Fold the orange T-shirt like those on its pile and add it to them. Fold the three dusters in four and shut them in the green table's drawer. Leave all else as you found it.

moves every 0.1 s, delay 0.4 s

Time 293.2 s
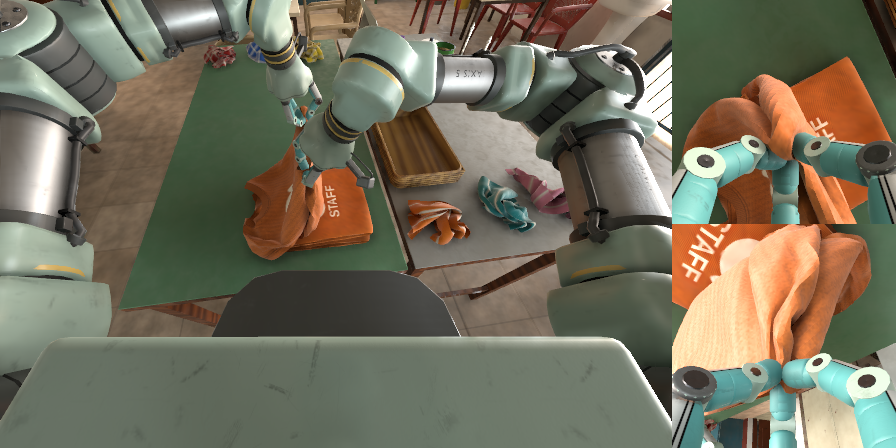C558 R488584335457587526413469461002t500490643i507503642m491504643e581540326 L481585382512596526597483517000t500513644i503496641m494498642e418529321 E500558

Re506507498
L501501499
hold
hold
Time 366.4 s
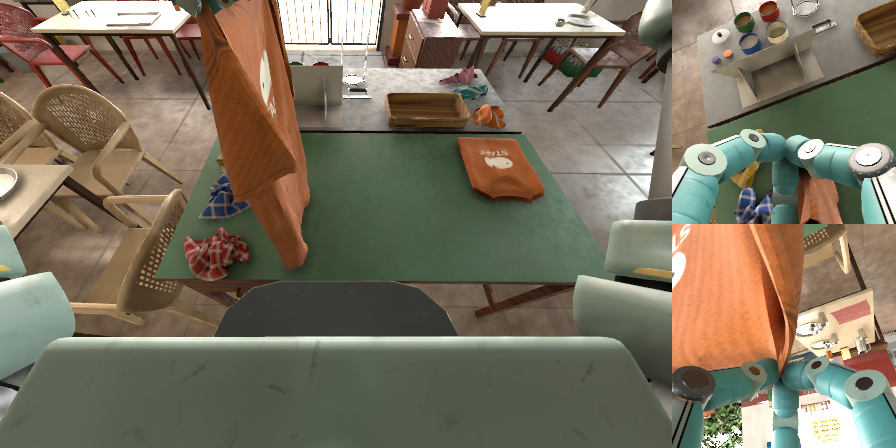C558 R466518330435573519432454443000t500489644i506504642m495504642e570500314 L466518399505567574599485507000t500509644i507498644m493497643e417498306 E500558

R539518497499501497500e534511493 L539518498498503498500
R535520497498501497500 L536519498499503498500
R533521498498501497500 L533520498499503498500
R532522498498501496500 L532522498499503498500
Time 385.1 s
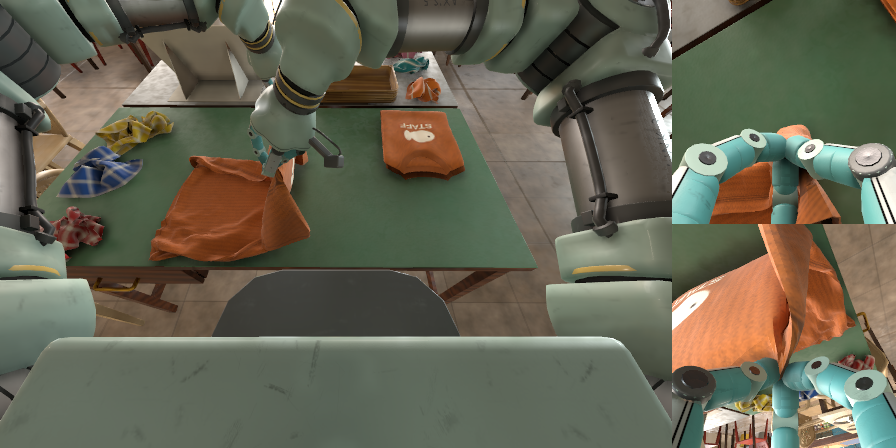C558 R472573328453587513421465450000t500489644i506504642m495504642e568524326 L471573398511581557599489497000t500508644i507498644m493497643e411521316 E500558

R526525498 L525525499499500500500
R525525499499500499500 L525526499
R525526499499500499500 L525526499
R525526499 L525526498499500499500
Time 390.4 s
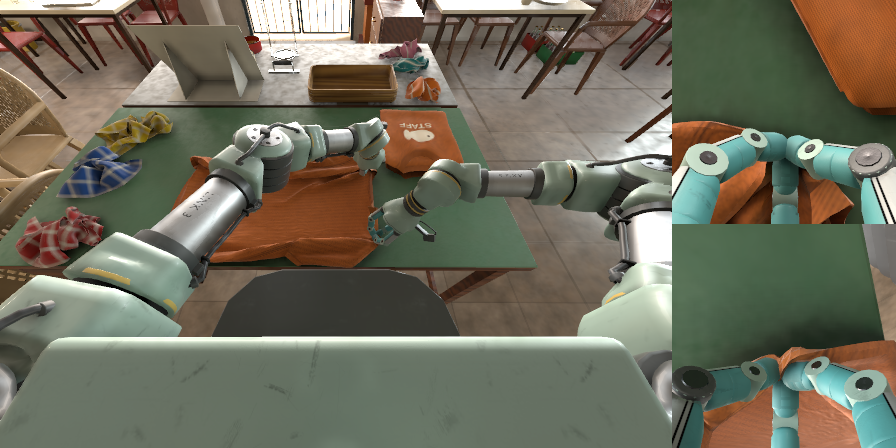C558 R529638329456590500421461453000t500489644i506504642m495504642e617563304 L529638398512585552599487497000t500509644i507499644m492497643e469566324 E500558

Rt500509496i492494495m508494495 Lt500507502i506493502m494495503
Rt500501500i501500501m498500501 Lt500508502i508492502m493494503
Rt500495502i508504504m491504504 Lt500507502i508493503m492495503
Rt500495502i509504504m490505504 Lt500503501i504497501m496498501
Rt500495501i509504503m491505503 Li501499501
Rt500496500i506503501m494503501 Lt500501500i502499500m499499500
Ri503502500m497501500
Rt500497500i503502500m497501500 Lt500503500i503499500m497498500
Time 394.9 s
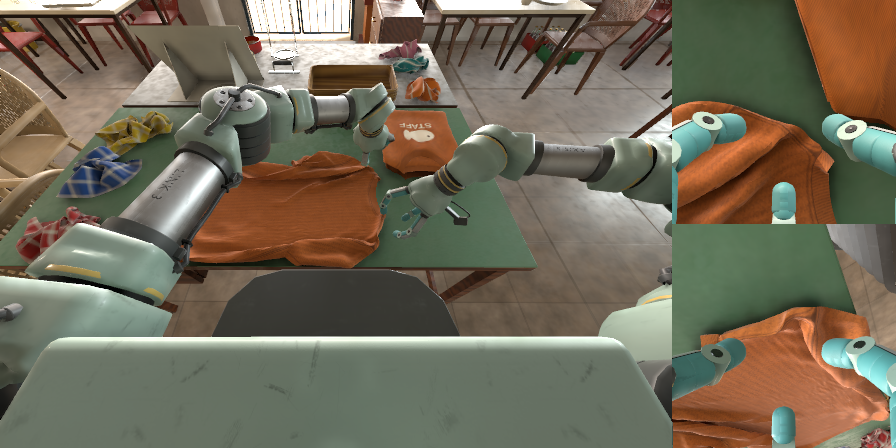C558 R540620329456590500421461453059t500462646i532519647m467519647e626552297 L527619395513587548597478513059t500538646i533481647m467481647e463553327 E500558

R505480500501499499500 L490481497498494496500i501499500m499499500
R506478500501497499500t500499500 L489479497498493496500
R506479501502494498500 L486480497497492496500
R506481502502492498500 L484481498497492496500
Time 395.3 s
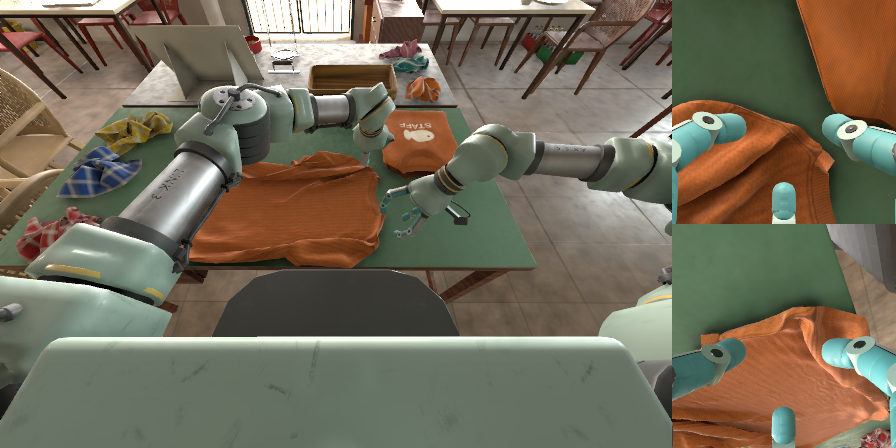C558 R540619329456590500421461453060t500462646i533519647m467519647e626552297 L527619395513587548597478514060t500538646i533481647m467481647e463553327 E500558

R507482503503491497500i501501500m499500500 L482483499497492497500t500501500i501500500m499500500
R507483503503490497500 L480483499498492497500
R507484503503490497500 L478483499498491497500
R507484503503490497500 L475483499497491497500
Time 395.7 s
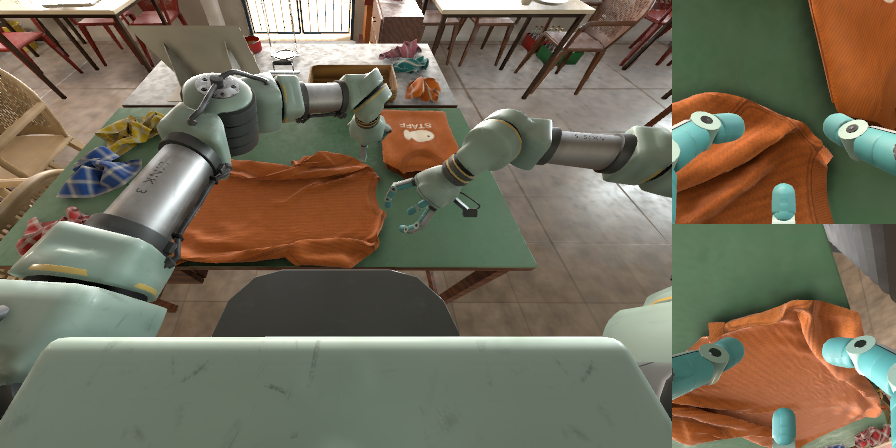C558 R542613330457590499422463449061t500461646i533519647m466519647e627548295 L524613395513587547594474523061t500539646i534480647m467480647e459549328 E500558

R507484504504490497500t500499500i501500500 L472484499497491497500i501499500
R506484505504490497500 L469484500497492497500
R506484506504490497500m500501500 L467485500498492497500
R506485507503490497500 L464485500498492496500
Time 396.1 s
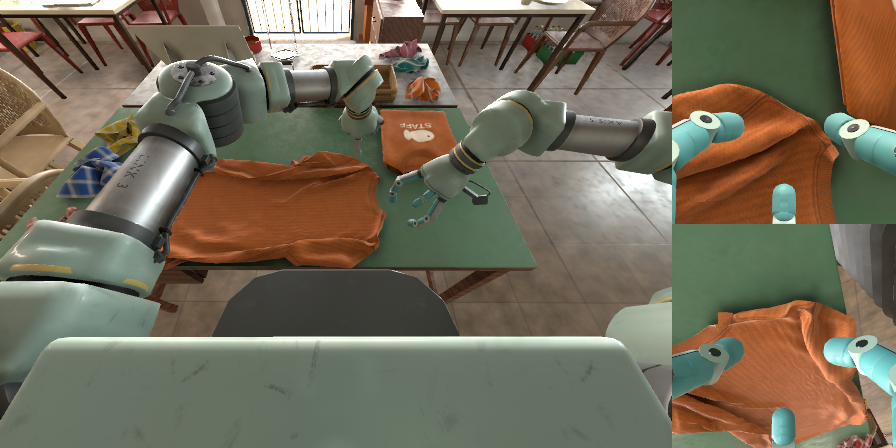C558 R545608331460592498427467440062t500461646i534520647m466519647e627545295 L517608395511588546590472532063t500540646i534481647m466480647e453545328 E500558

R507485507503490496500t500499500i501501500m499501500 L462485500498492496500t500501500m499499500
R507485507503490496500 L459485500497491497500
R507485507503490496500 L457485500497492497500
R507486508503490497500 L455486501497492497500
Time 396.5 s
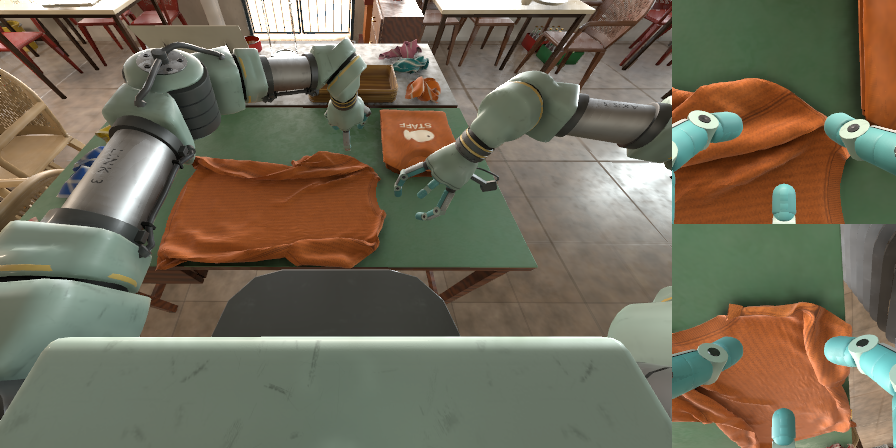C558 R547603333463593497434472431063t500460646i535520647m466520647e627541295 L508603395510589544586470541063t500540646i535480647m466480647e445542328 E500558

R507487508503490497500m499500500 L453487501497492497500t500501500i501500500m499500500
R507487509504490497500 L451487501497491497500
R507488510504490497500 L448488501498491497500
R507488511504490497500 L446488502498491497500
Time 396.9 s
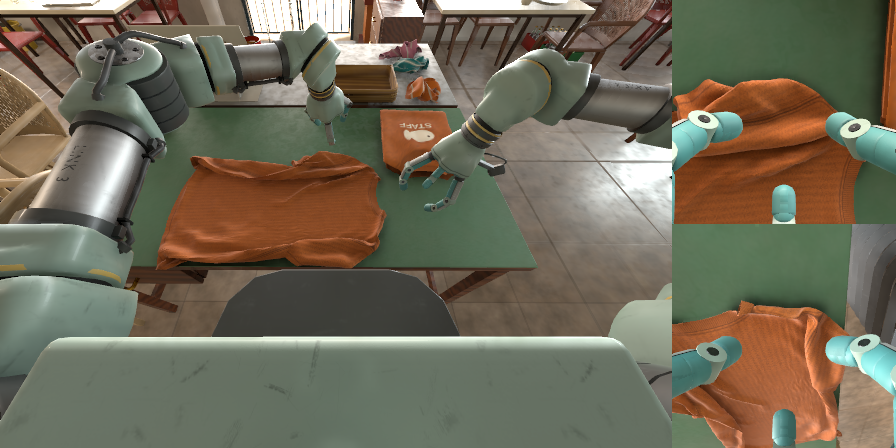C558 R550598336467594497441477423065t500459646i535520647m465520647e626538296 L495599395510590542580468550065t500540646i535480647m465480647e435539327 E500558

R506489511503490497500t500499500i501500500 L444489502498492497500t500501500i501499500m499499500
R506489511503490496500 L442489503497492497500
R507490511503490496500 L440490503497492497500
R507491512504490496500e492489506 L438491503497491496500
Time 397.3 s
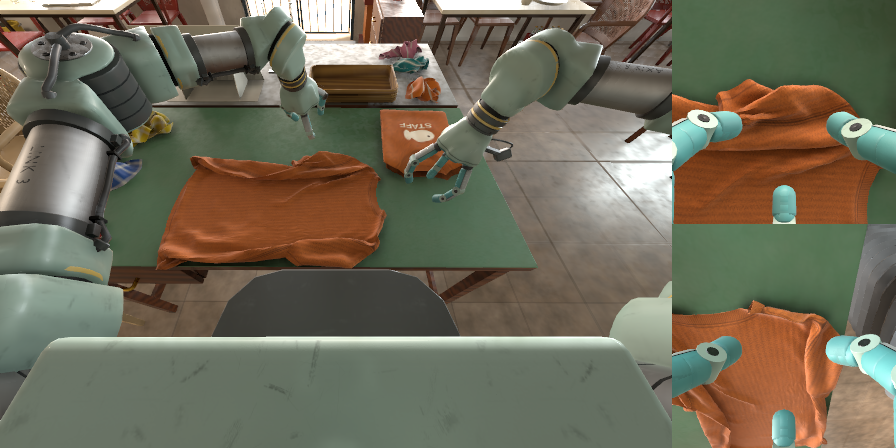C558 R553595339470595497450482416065t500459646i535520647m464520647e625535297 L479595396509591541574467559066t500541646i536480647m465480647e423537324 E500558

R507492512504490497500t500499500i501501500m499501500 L436492503498491497500
R507492513504490497500 L435492504498492497500
R508493513503490497500 L433493505498492497500
R508494514503490497500 L431494505497492497500
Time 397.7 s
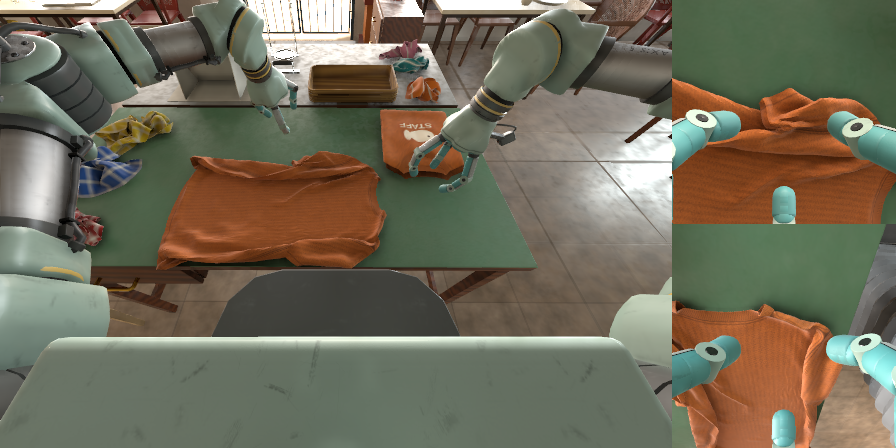C558 R556592343475597497459486410066t500459646i536520647m464520647e624532298 L460592397508592539567466566067t500542646i536479647m464479647e412536320 E500558

R508495514503490497500 L429495505497491497500t500501500m499499500
R507496514504490497500m499500500 L427495505497491497500
R507497513504490497500 L433496505498492497500
R506497511503492497500 L443497504498494498500
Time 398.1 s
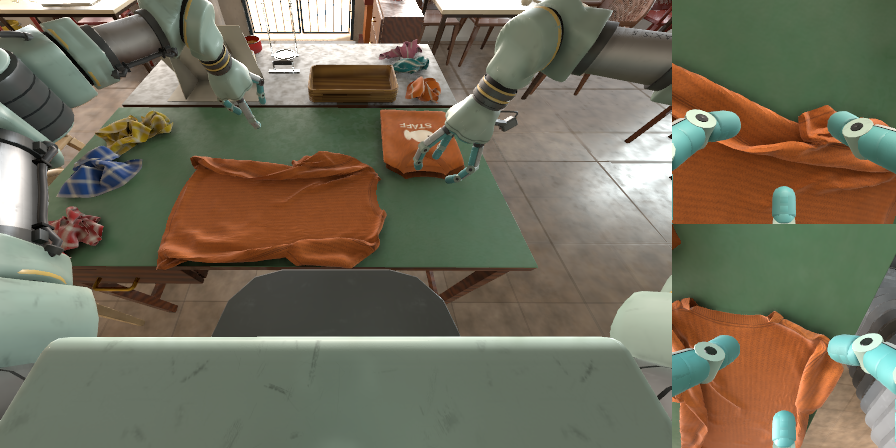C558 R558590348478598498469491405068t500458646i537521647m464521647e622529299 L439590399508592537559465573068t500542646i536479647m464479647e402536315 E500558

R505498507502495498500 L460498502499496499500
R503498504501497499500 L478499500
L491499499500499500500
hold
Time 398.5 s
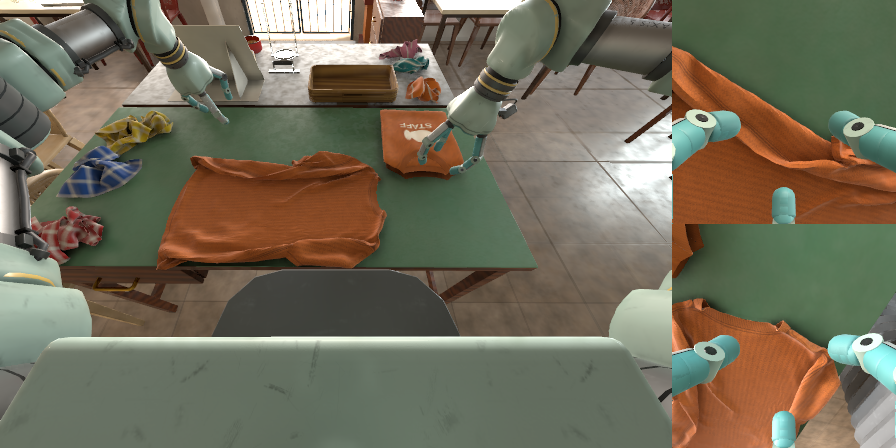C558 R561589353482598500481496402068t500458646i537521647m463521647e620527301 L415589401508593535550466580069t500543646i536479647m463478647e395537311 E500558

hold
hold
hold
hold
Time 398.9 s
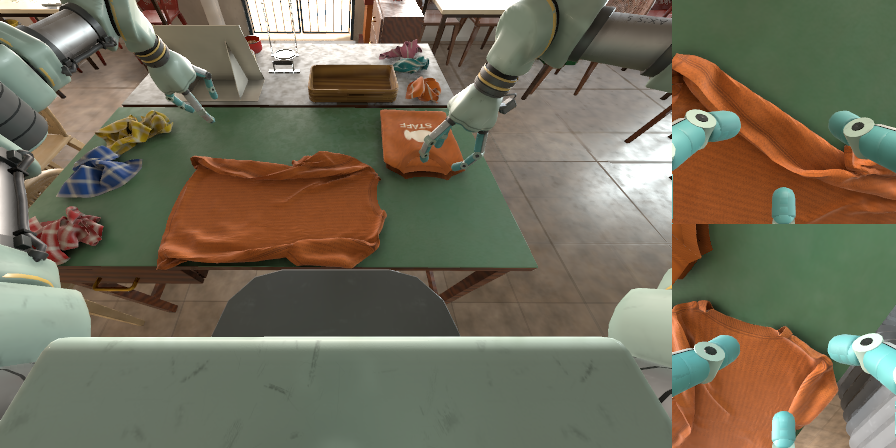C558 R562589355483598500484497401068t500458646i537521647m463521647e619527301 L409589401508594534548466581069t500543646i536479647m463478647e395537310 E500558

L501499499
L502499499
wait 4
B502506500
B504517500
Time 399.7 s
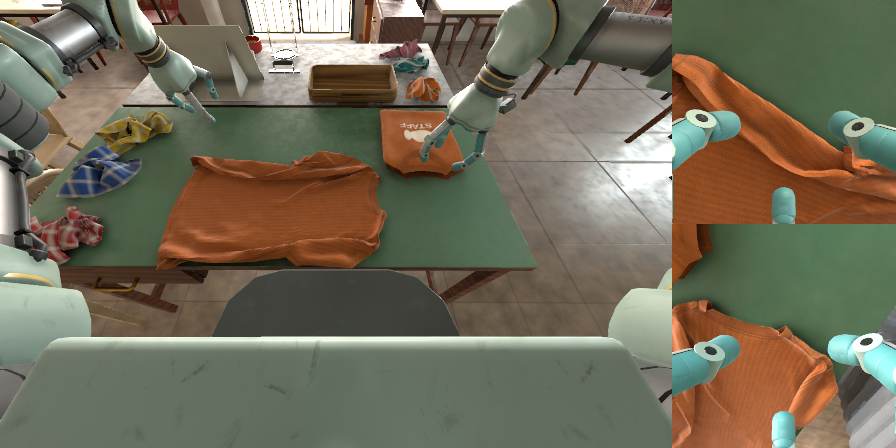C558 R562589355482598500484497401068t500458646i537521647m463521647e619527301 L409589401508594534548466581069t500543646i536479647m463478647e395537310 E500558

B507531499
B510542499
B512551500
B514558500
B515562500
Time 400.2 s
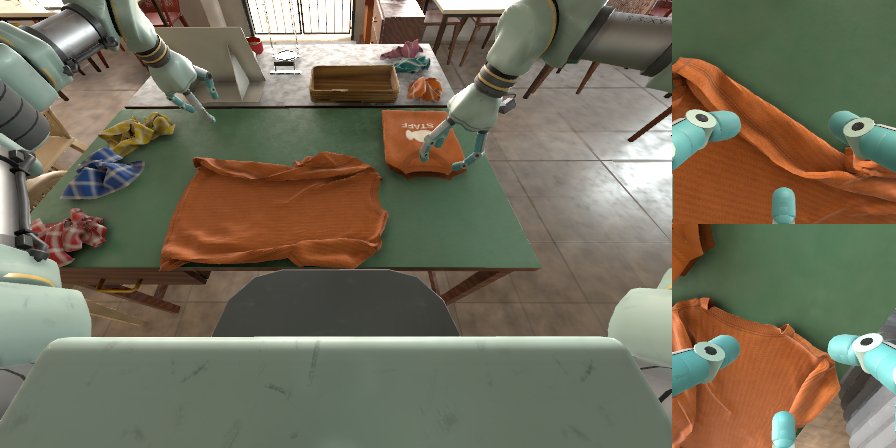C558 R561589355482598500484497401068t500458646i537521647m463521647e618527302 L408588401507594534548467581069t500543646i536479647m463478647e394537311 E500558

B515562499
B514560499
B513556499
B512549500
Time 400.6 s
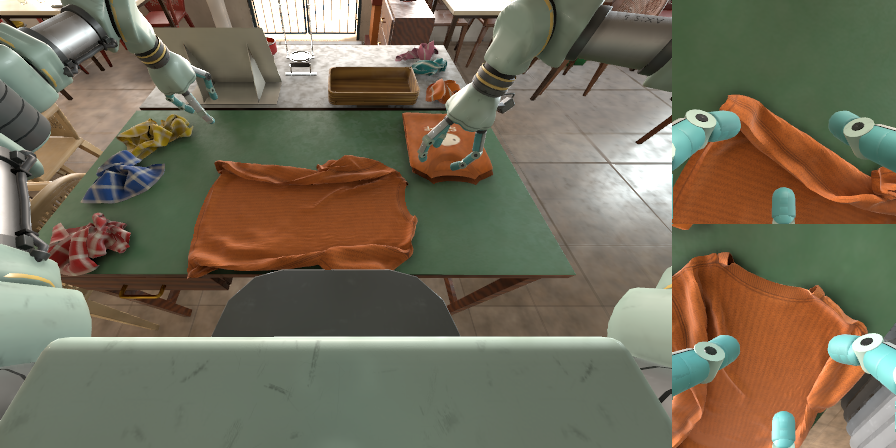C558 R561589355483598500484497401068t500458646i537521647m463521647e622527301 L409589401508594534548466581069t500543646i536479647m463478647e398537310 E500558

B509540500
B507529500
B504517500
hold
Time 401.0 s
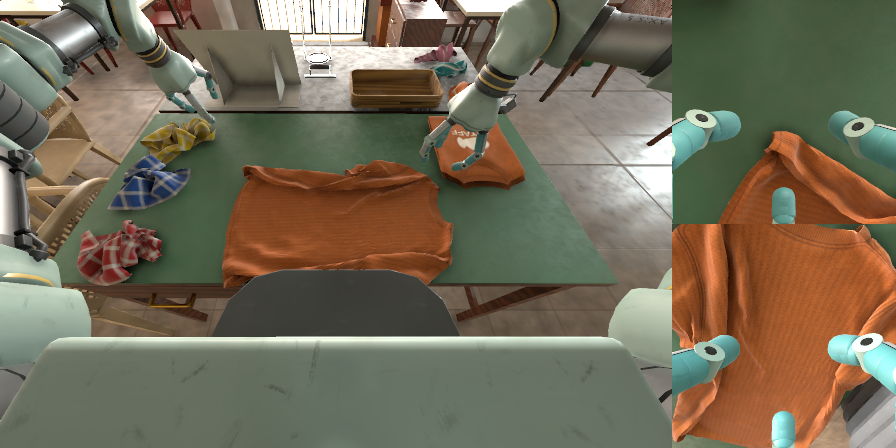C558 R562589354483598500484497401068t500458646i537521647m463521647e622527301 L409589401508594534548466581069t500543646i536479647m463478647e398537310 E500558

hold
hold
hold
hold
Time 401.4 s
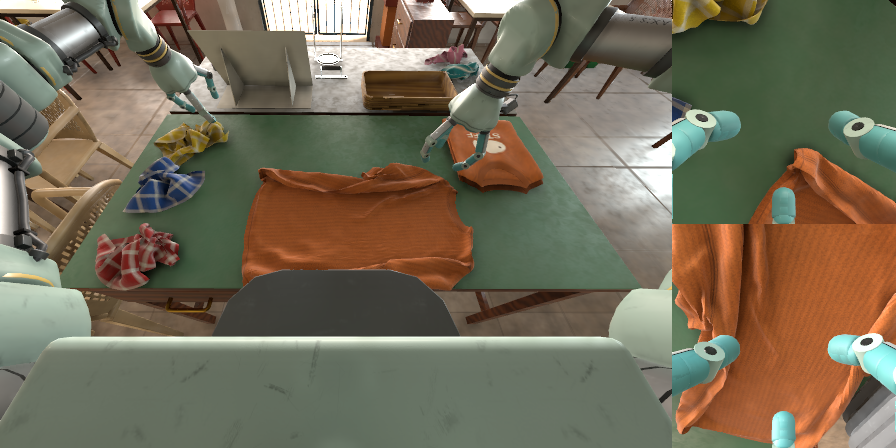C558 R563589354483599500484497401068t500458646i537521647m463521647e622527300 L410589401509594534548466581069t500543646i536479647m463478647e397537310 E500558

hold
hold
hold
hold
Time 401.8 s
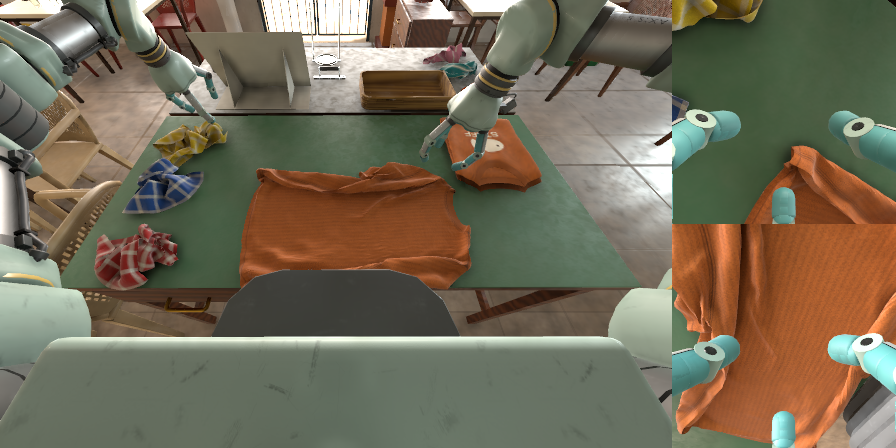C558 R561589355482598500484497401068t500458646i537521647m463521647e618527302 L409589401508594534548466581069t500543646i536479647m463478647e394537311 E500558

R501503504501499499500t500499500 L505502496499500500500t500501500i501499500
R499507512503498498500i501501500m499501500 L508508493498499501500t500502500i502499500m499500500
R497514522505496496500 L514515490496498501500
R497518530507494495500t500499500 L518520488495497502500t500502500i502499500m498499500
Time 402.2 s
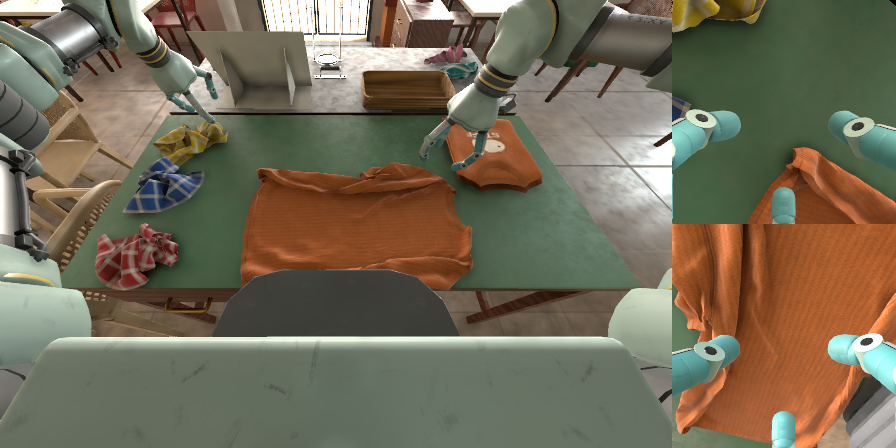C558 R562589355483598500484497401068t500458646i537521647m463521647e619527301 L409589401508594534548466581069t500543646i536479647m463478647e395537310 E500558

R497522534508493494500 L521523486494497502500
R498522536509493494500t500499500i501500500 L522524485494497502500i502499500m498499500
R498523536509493494500 L522525484494497502500t500501500
R497522537509493494500t500499500i501501500m499501500 L522525484494498502500t500502500i502499500m498499500
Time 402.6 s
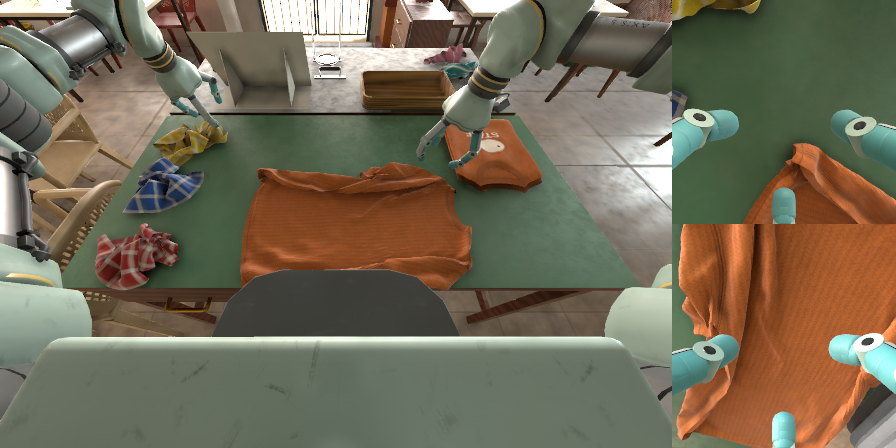C558 R561593361486599504487502401070t500457646i537522647m462522647e616528305 L413593399507595531547470583072t500544646i538478647m462478647e395538311 E500558

R497523537509493494500 L523525484494498502500
R497523537509493494500t500499500i501501500 L523524485494497502500t500502500i502499500m498499500
R497523536509493494500 L523525485494497502500
R498522535509493494500m499500500 L522524485494497502500
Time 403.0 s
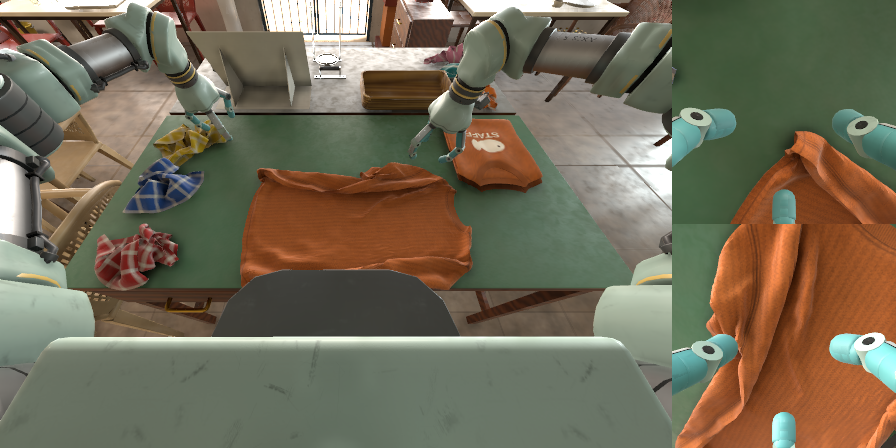C558 R561599372491599511495510401071t500456646i538522647m462522647e611530309 L419601395504597525545476586074t500545646i539477647m461477646e396540311 E500558

R498519530508494495500i501500500 L519520487495498501500
R499515524506496496500 L515515489496498501500
R499508514 L509509493
R500503506502499499500
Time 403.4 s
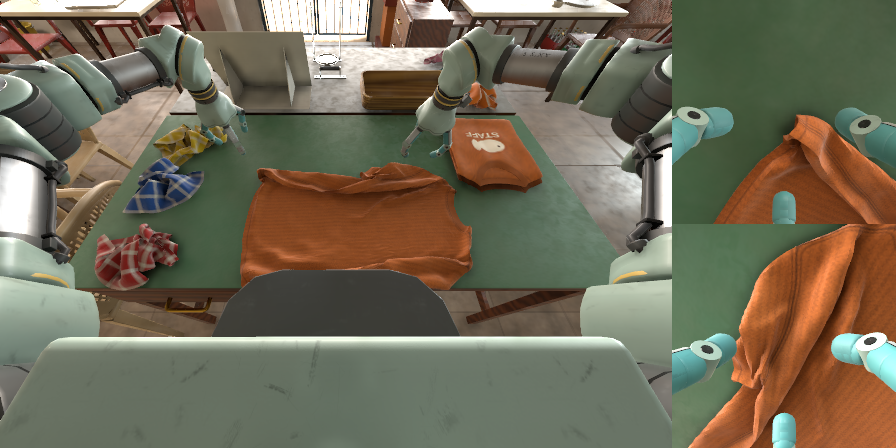C558 R560607384496598520504520402073t500455646i538523646m462522646e604535315 L426609390501598519543483589078t500547646i541476647m459477646e398543313 E500558

L502500497
R500499499
hold
hold
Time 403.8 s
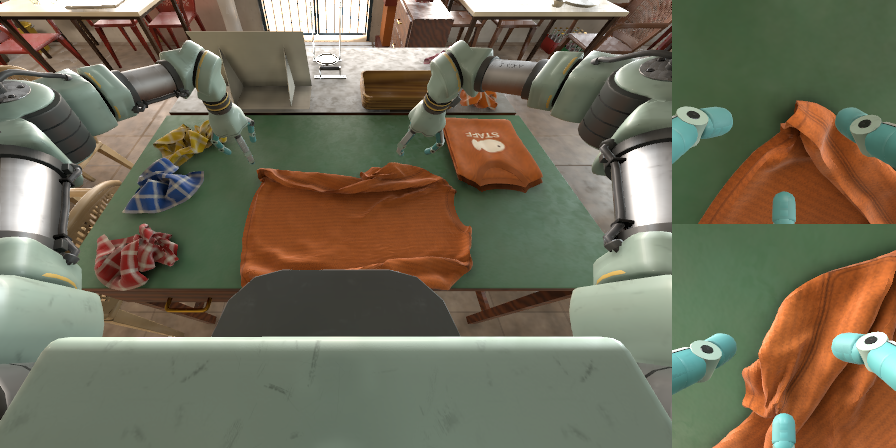C558 R559612392499597525509525404073t500455646i539522646m461522646e598539319 L431615387500599515541487590079t500547646i541476647m459476646e401545315 E500558

hold
hold
L499499499
hold
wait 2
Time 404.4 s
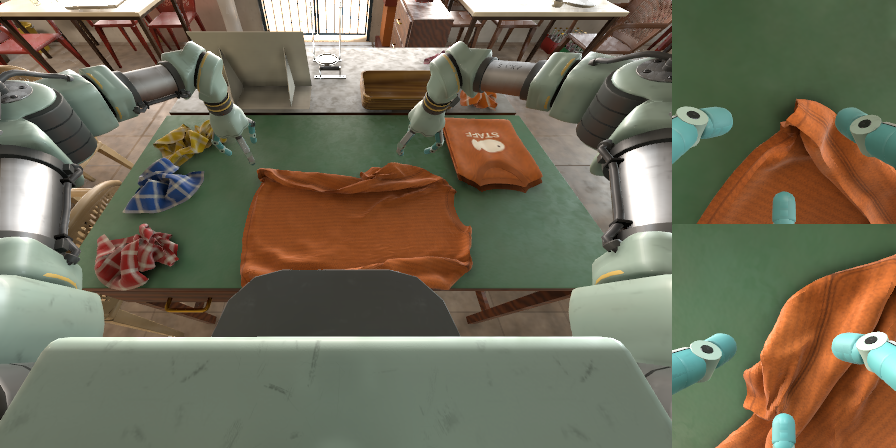C558 R559612393499597526509526404073t500455646i539522646m461522646e598540319 L431615387500599514541487590079t500547646i541476647m459476646e401545315 E500558

R495503501499500500500 L501502500499500500500
R489509503498500500500i499500500m501500500 L502506501498500500500t500499500i499500500m501500500
R480516506496500500500t500505499i493496499m507496499 L505513503497500501500t500496500i494503500m506503500
R474522509494500500500t500503500i497498500m503499500 L506518504496500501500t500498500i498501500m502501500
R472524510493500500500t500507500i492495499m508495499 L506521504496500501500t500493500i491505499m509505499
R474525509493500500500t500514498i483490496m517490496 L505521504496500501500t500499500i499501500m501501500
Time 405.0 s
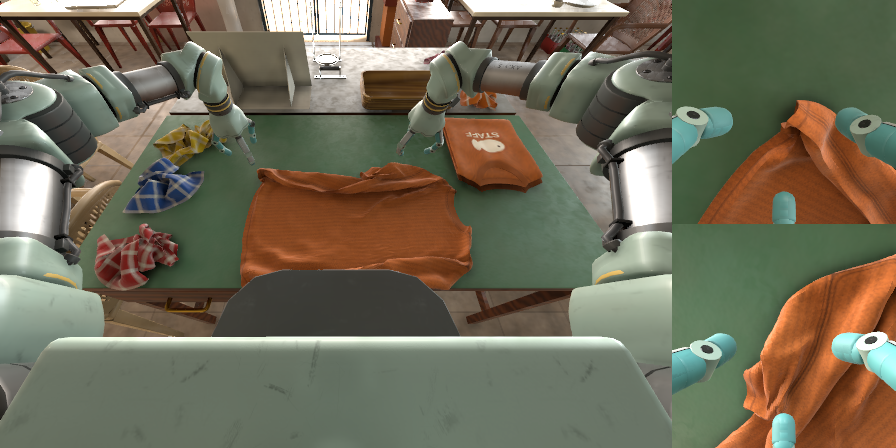C558 R559613393499597526509526404073t500455646i539522646m461522646e597540319 L431615387500599514541487590079t500547646i541476647m459476646e401546315 E500558

R480523506494500500500t500502500i496498500m504498500 L504519502496500501500i501500500m499500500
R485522503494500500500t500497501i505503501m495503501 L504518501496500501500
R492521501 L503517500
R496520500 L502517499
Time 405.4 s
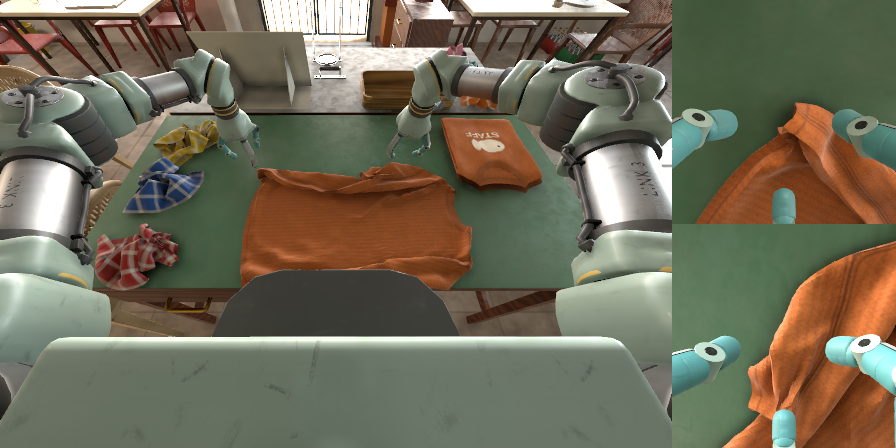C558 R552619396499598520509520402064t500459646i535520646m465520646e587545324 L432620389499599510541491591071t500544646i537478646m463478646e406549318 E500558

R498520498 L501516498
R499518498t500499500 L500515498
R499517498 L500514498
R500516498 L500514498
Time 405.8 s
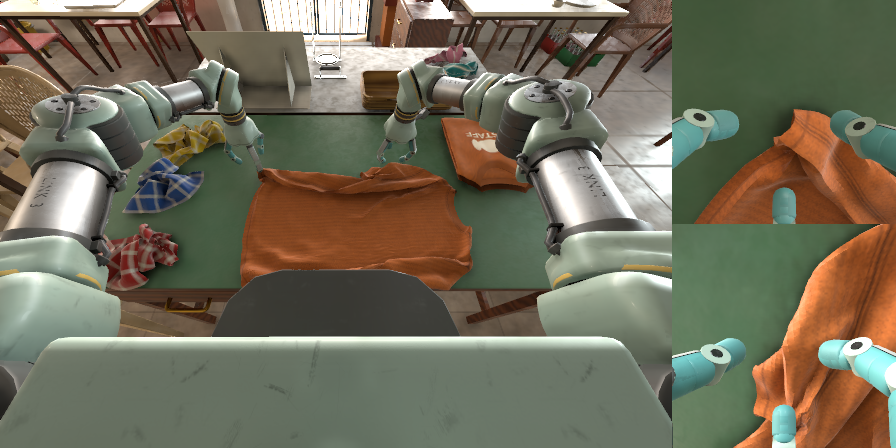C558 R546627397499599513510513401059t500461646i532519646m468519646e576551327 L433627390498600505541496591071t500544646i538478646m463479646e412553320 E500558

R500515498 L501512498
R500514497 L501512498
R500511498 L501509498
R500508497 L500507498
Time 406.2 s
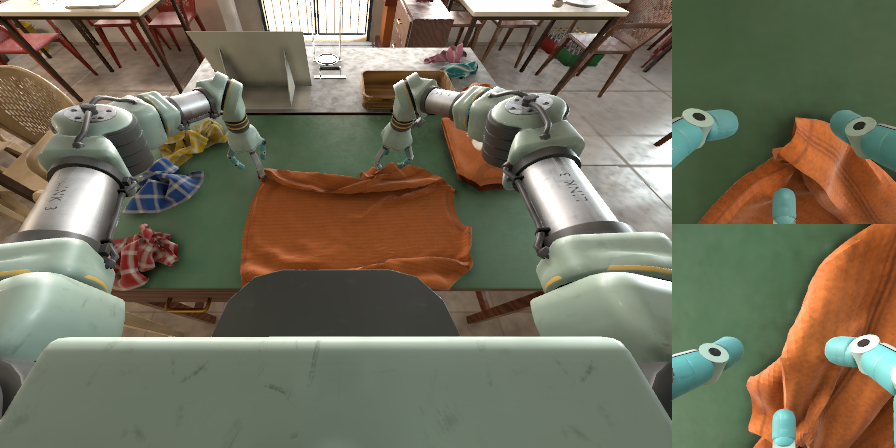C558 R545634398499599512509512401064t500460647i535520646m465520646e574555327 L433633390498600505541496591071t500544646i538478646m462478646e413556321 E500558

hold
hold
L501499498
hold
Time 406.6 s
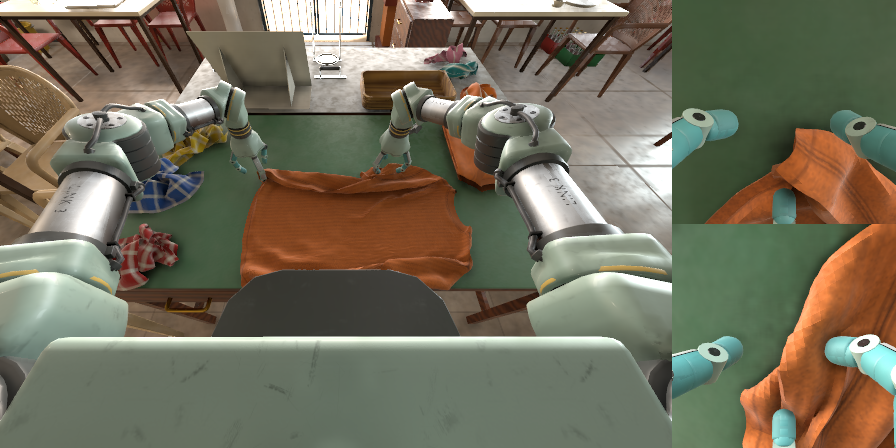C558 R545639398499599512509512401064t500460647i535520646m465520646e572559327 L433637390498600505541496591071t500544646i538478646m462478646e415559321 E500558

hold
hold
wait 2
R501498497 L500498497
hold
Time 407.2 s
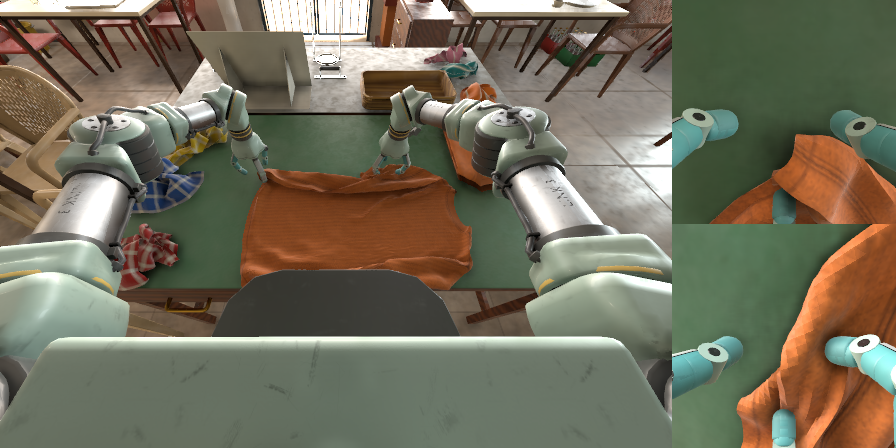C558 R545640398499599512509512401064t500460647i535520646m465520646e572560327 L433639390498600505541496591071t500544646i538478646m462478646e415560321 E500558

Rm500500501
hold
L501498498
hold
Rm500500499
Rt500502500i498499500m504498499 Lt500497500i496502500m503502500
Rt500509498i490494498m511494497 L502498498t500490499i487507498m513507498
Rt500502500i499499500m502499500 L503498498t500499500i498501500m502501500
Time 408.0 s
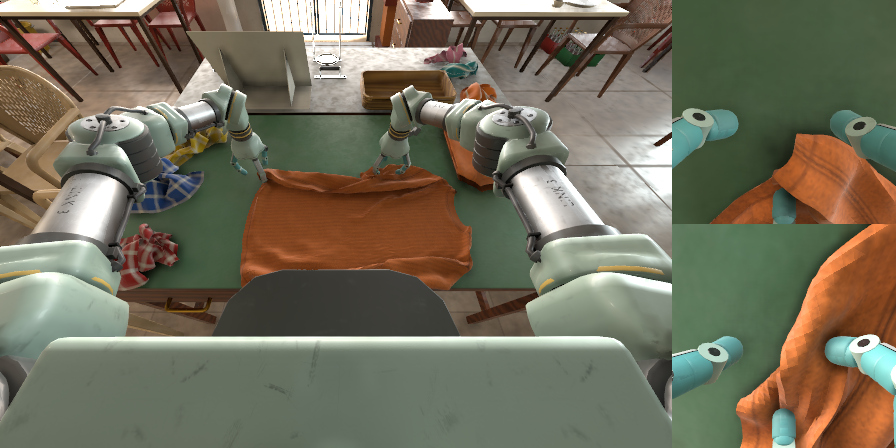C558 R545640397499599512509512401064t500460647i535520646m465520647e572560327 L433639390498600505541496591071t500544646i538478646m462478646e415560321 E500558

Rt500511497i486492496m513492496 L504498498t500489498i487508497m514508497
R501499498t500501501i499500501m499500501 L504499498t500499501i501499501m499499501
Rt500507499i491495498m508495498 L504499498t500494499i493504499m507504499
Rt500499501i502501502m497502502 L504499498t500500501i502498501m497498501
R500499497t500505499i493496499m507496499 Lt500496499i494503499m506503499
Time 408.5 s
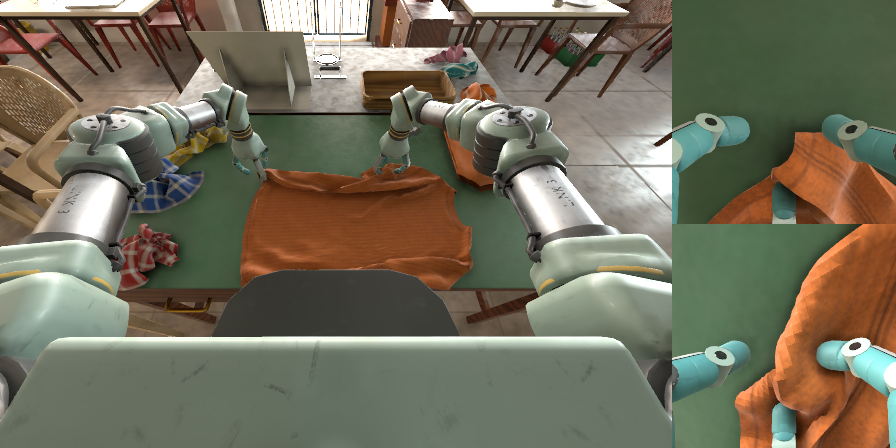C558 R545640397499599512509512401052t500465646i530517646m471517646e572560327 L434639390498600505541496591058t500539646i531482646m469482646e415560321 E500558

Rt500501501i501501502m499501502 L503498498t500499501i501500501m499500501
Rt500507499i492495498m508496498 L503498498t500495499i493504498m507504498
Rt500500501i501501501m499501501 L503498498t500486496i484510493m516510493
Rt500504499i493496498m507496498 L503498499t500499500i499501500m501501500
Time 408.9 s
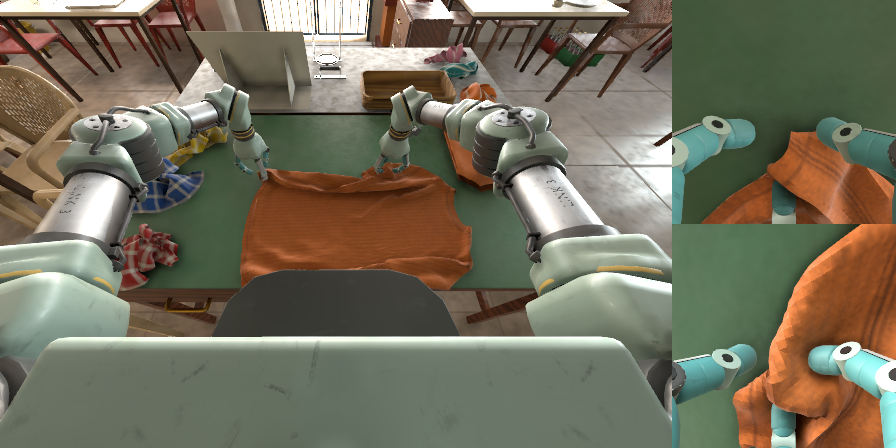C558 R546640397499599512509512401041t500470646i524514645m475514645e572560327 L435639390498600505541496591048t500534646i527484646m473484645e415560321 E500558

Rt500511496i485492494m515491494 Lt500493498i492504498m508504498
Rt500502500i497498500m502499500 L502499498t500503503i507496505m493496505
Rt500509497i489494495m511494495 L502499498t500499502i503498503m497498503
Rt500518492i480488487m520489487 L503499498t500503502i503499502m497499502
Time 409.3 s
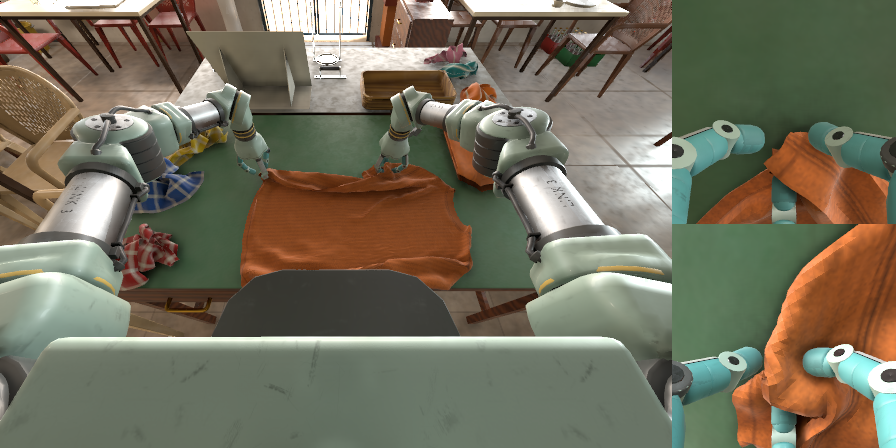C558 R545641397499599512509512401033t500474646i521512645m479512645e572560327 L436639390498600505541496591024t500524644i516491642m484491642e416560321 E500558

R500499498t500526485i471483477m529484477 Lt500492497i488507495m512507495
Rt500520489i475486481m525487481 L502498498t500497500i498501500m502501500
Rt500514493i479490486m520490486 L502498498t500491497i491505496m509505496
Rt500510496i484493491m516492491 Lt500483492i481511488m519511488
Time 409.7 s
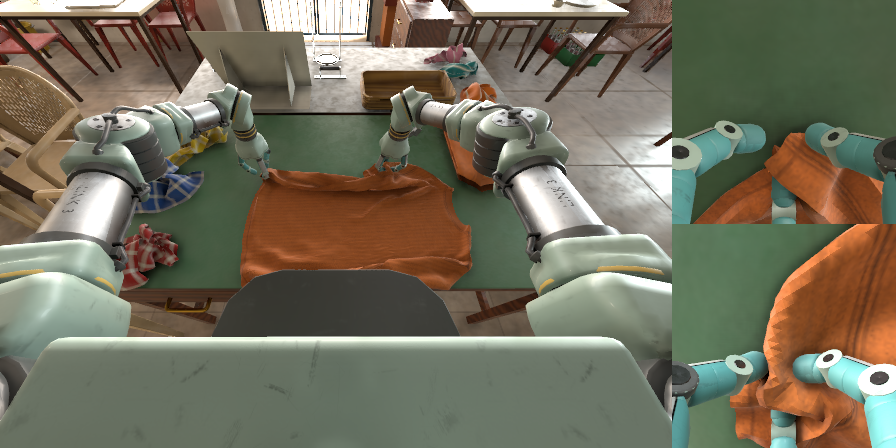C558 R545641397499599512509512401008t500486642i510505641m490505641e572560327 L437639390498600505541496591033t500525646i521488646m479488646e417560322 E500558

Rt500511495i482492489m518491489 Lt500500501i502499502m498499502
Rt500513493i480490487m519490487 Lt500502502i501499502m499499502
Rt500512493i481491488m518491488 L501499498t500494498i490504496m510505496
Rt500510495i484493491m515492491 Lt500483491i479512486m521512486
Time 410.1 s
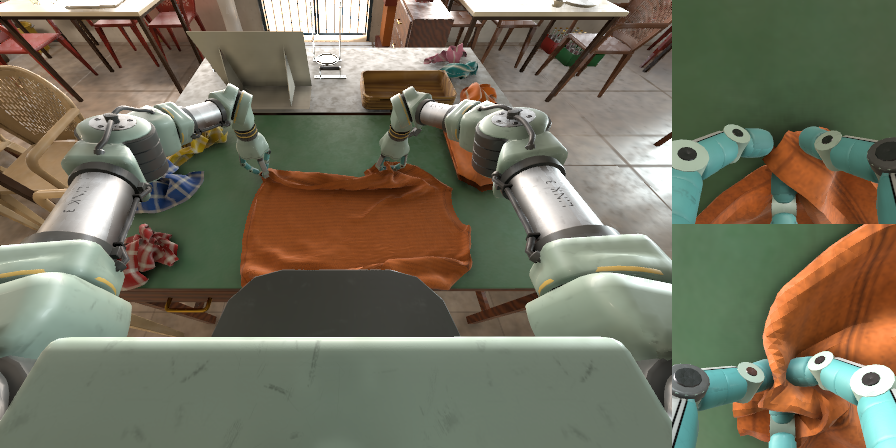C558 R545641397499599512509512401005t500489642i509504642m491504641e572560327 L437639390498600505541496591017t500519644i513492643m487492643e417560322 E500558

Rt500512494i482492489m517491489 Lt500482491i479512485m521512485
Rt500518490i476488482m524487482 L501498498i482509488m518509488
Rt500520488i473486479m527486479 Lt500485492i479510485m520511485
Rt500522486i471485476m528485476 L502498498t500480487i474514478m526514478
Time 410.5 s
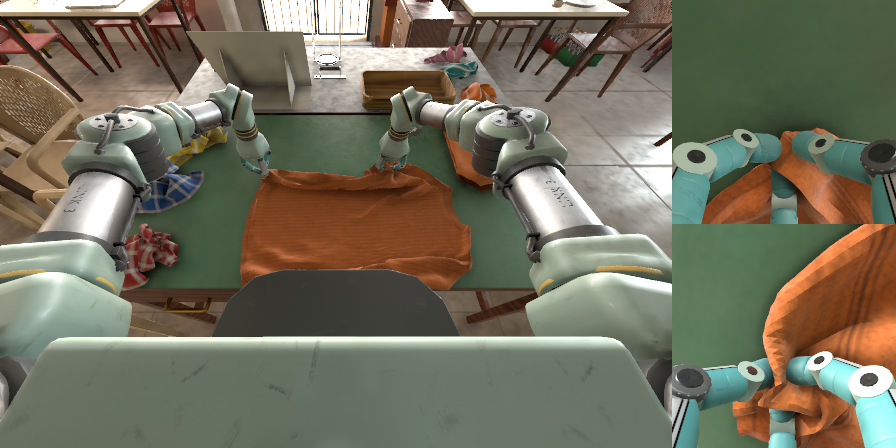C558 R545641397499599512509512401005t500488642i509504642m490504642e572560327 L437639390498600505541496591003t500512643i508496642m492496642e417560322 E500558

Rm529485476 Lt500479487i473514477m527515477
Rt500522485i471485475
Rm529484475 Lt500479486i473515476
Li472515476m528516476
hold
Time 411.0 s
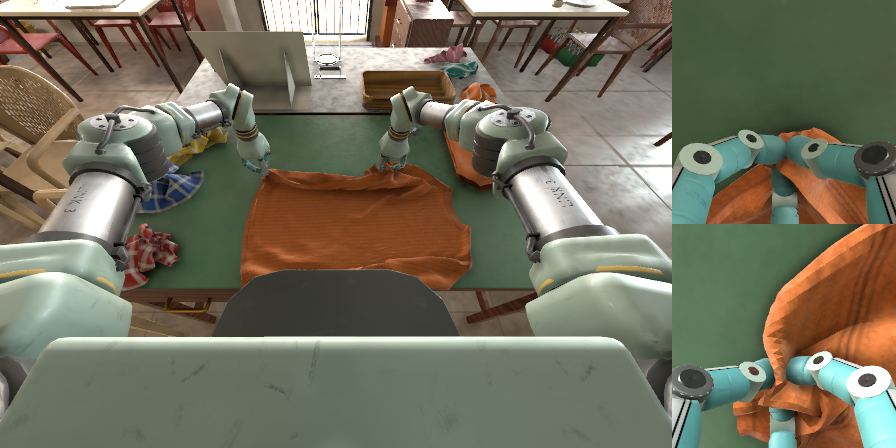C558 R545641397499599512509512401004t500489643i509503643m491504643e572560327 L438639390498600505541496591001t500510642i507497642m493496642e417560322 E500558

hold
L501498498
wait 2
R501493497 L500495497
R501487497 L500491495
R502478496 L500485493
R502472495 L500481492
R502469494 L499479491500500500500
R501468493 L499479490
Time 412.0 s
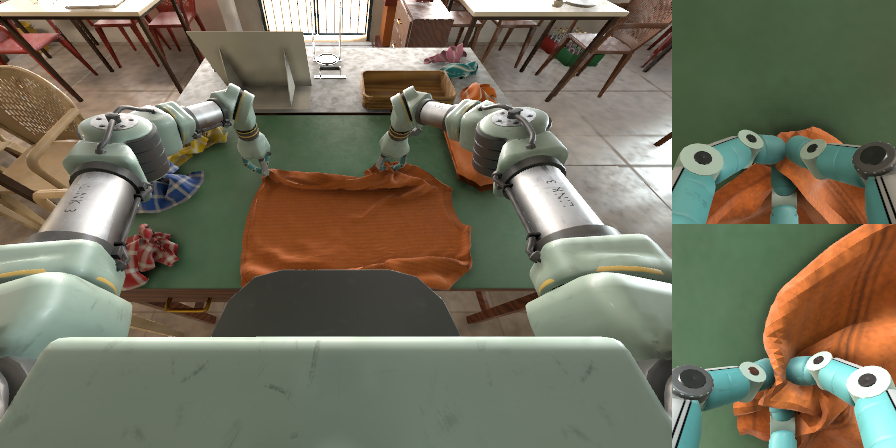C558 R545640397499599512509512401004t500489643i509503643m491504643e572560327 L438638390498600505541496591001t500509642i507497642m493496642e417560322 E500558

R502469491 L499481489
R502469489 L499482489
R502469487 L500484489
R502470484 L500485488
